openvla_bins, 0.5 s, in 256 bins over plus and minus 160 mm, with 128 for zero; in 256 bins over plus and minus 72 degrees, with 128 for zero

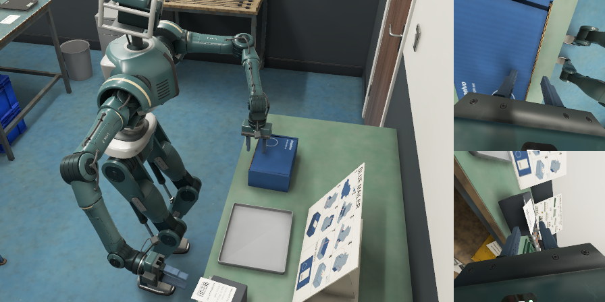R -130 387 1393, 93 33 -15, 14 -71 -69, 39. L 115 -8 1849, 1 77 63, -97 -15 21, 50. Base. Camera 2080, -1 -76 -65

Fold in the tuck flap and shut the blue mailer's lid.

141 132 127 128 128 128 73 132 113 122 128 128 128 110 128 128 128
